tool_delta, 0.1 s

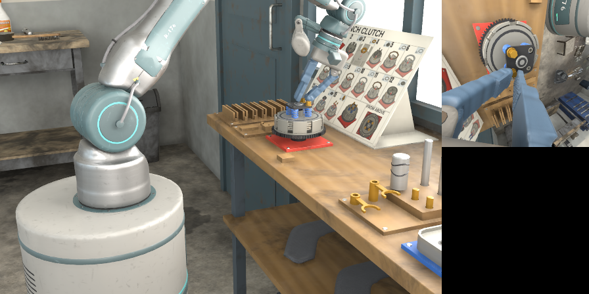R 198 333 1405, -42 91 3, -91 -42 6, 8. Base. Camera 437, -1 31 95, 100 3 0

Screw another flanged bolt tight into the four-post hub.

R501496505501487527492
